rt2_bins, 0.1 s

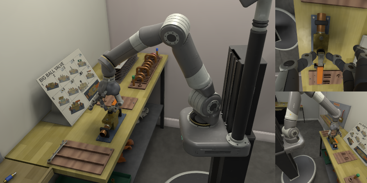R 529 -125 121, 7 -2 -100, 96 -25 8, 26, tips 0 -25 175, 30 100 174, 0 24 178, -30 99 174. Base. Camera 306 1044 932, 5 -85 -52, -100 -3 -4

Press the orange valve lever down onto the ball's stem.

0 126 129 134 128 126 129 173 128 128 128 128 131 126 128 128 128 128 131 126 128 128 128
